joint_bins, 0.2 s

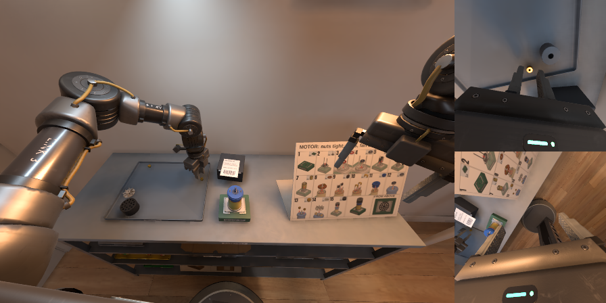R joints 149 41 -113 133 -74 44 -141, 359 -267 340, 0 0 -100, -64 -77 0, 110. L joints 103 18 -123 91 -61 12 50, 560 181 48, 0 0 -100, 92 -39 0, 28. Torso joints 688. Base. Camera 133 9 590, 73 8 -67, 11 -99 0

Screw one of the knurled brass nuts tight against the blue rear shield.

128 128 128 128 128 128 128 255 126 128 127 127 129 127 127 64 128 128 128 128
